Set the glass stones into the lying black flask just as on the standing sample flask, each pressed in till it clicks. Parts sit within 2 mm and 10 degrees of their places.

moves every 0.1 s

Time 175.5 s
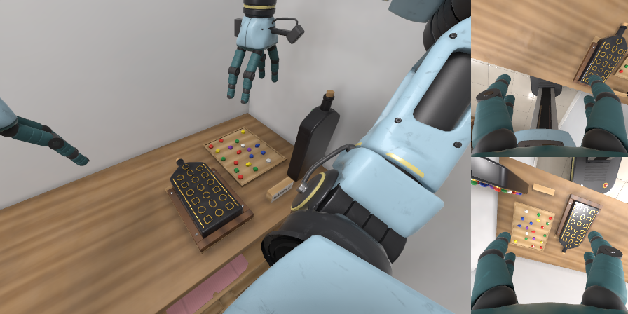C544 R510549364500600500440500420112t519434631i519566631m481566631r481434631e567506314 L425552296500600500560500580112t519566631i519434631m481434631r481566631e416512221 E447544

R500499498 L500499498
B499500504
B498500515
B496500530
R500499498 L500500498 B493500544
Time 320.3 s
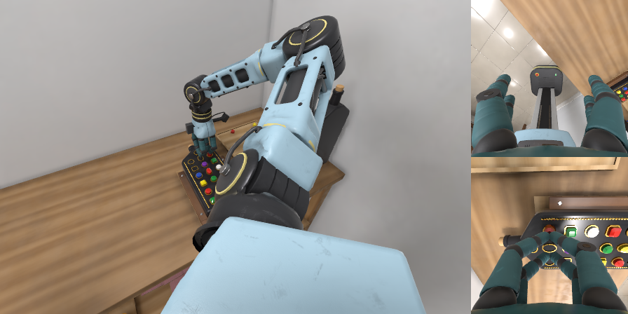C545 R472617379495600497550500413000t518493631i519507632m481507631r481493631e535528346 L405552260500600500522500597112t519566631i519434631m481434631r481566631e427511188 E423544

R500505499t500513493i500480489m500481490r500519490
R500511499t500508496i500487494m500488494r500512494
R500510499t500504499i500494498m500495498r500505498
R501509499t500505498i500491496m500492496r500508496
Rm500492497r500508497
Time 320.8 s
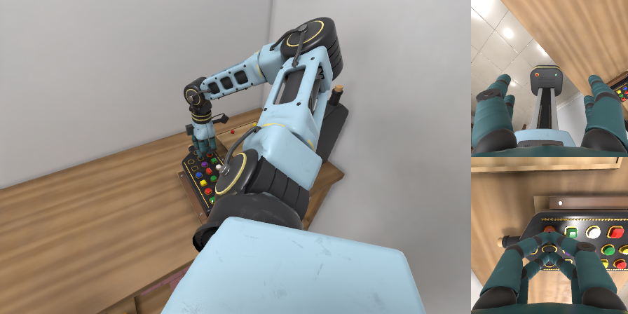C544 R472618380496600498550500413000t518494631i519506631m481506631r481494631e534529348 L404552261500600500522500597112t519566631i519434631m481434631r481566631e427512189 E423544

hold
hold
R508496503i500491497
R516487509t500501499i500496498m500497498r500503498
R533485520t500493500i500506500m500506499r500494499e517493489
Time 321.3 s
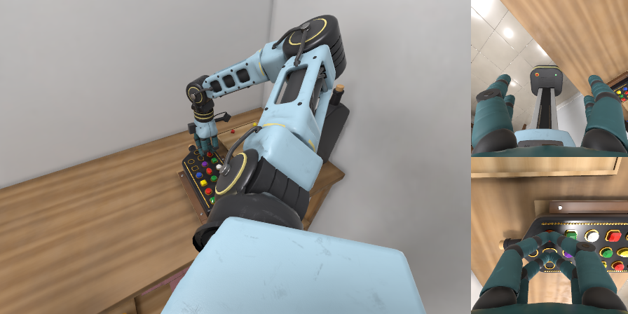C545 R475617381496600497550500413000t518493631i519506631m481507631r481494631e535528346 L405552261500600500522500597112t519566631i519434631m481434631r481566631e427512188 E423544

R547486528500501501500t500488500i500512500m500512500r500488500
R558492533t500489500i500512500r500488500
R563498537500502500500
R564504539m500504500
R564509540
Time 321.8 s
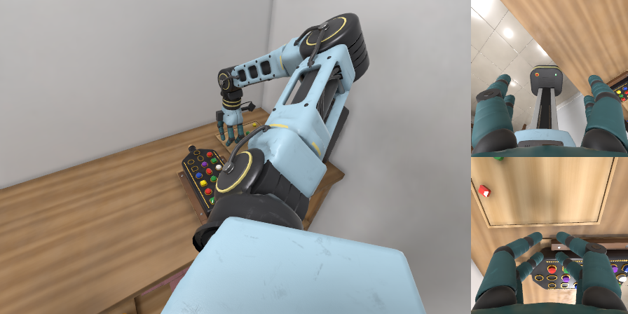C544 R497616395495600497549500413020t518482631i519518631m481518631r481482631e541527342 L404552260500600500522500597112t519566631i519434631m481434631r481566631e427512188 E423544

R563514539501501499500
R563517538501502499500
R562520537
R561521536
R554519533502501499500
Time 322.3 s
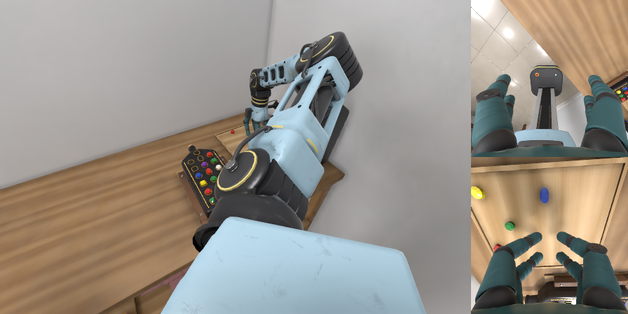C545 R521623410495600496547499412021t518482631i519519631m481519631r481481631e542534344 L404552260500600500522500597112t519566631i519434631m481434631r481566631e427512188 E423544

R544516527
R528513517
R514510508
R504507502
hold
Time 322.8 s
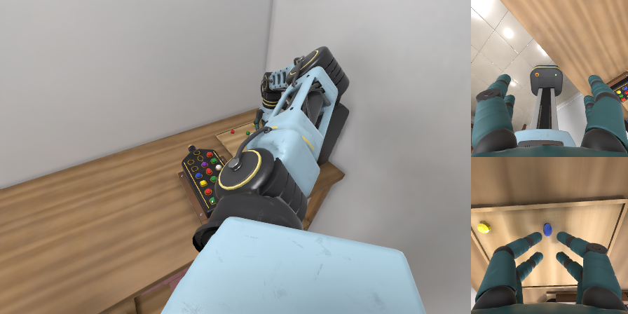C545 R530628416495600498547500411021t518482631i519519631m481519631r481481631e539541347 L404552260500600500522500597112t519566631i519434631m481434631r481566631e427512188 E423544

hold
hold
hold
R500505500
R500510502
R500513502
